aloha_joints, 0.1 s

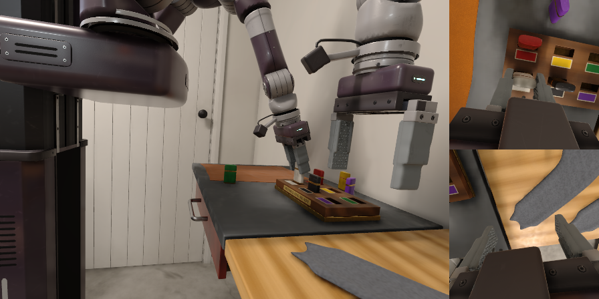R joints 22 28 25 109 0 18 -22, 375 -315 931, 0 0 -100, 0 -100 0, 94. L joints -34 30 52 75 -74 13 105, 461 -23 875, 38 0 -92, 0 -100 0, 35. Torso joints 772. Base. Camera 122 -559 978, 23 97 -12, 97 -23 7
[-0.590, 0.532, 0.905, 1.311, -1.289, 0.222, 1.839, 0.37, 0.381, 0.486, 0.441, 1.905, -0.003, 0.310, -0.378, 1.00, 0.772, 0.000, 0.000, 0.000]

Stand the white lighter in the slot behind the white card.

[-0.591, 0.542, 0.951, 1.259, -1.314, 0.220, 1.865, 0.00, 0.381, 0.486, 0.441, 1.905, -0.003, 0.310, -0.378, 1.00, 0.772, 0.000, 0.000, 0.000]
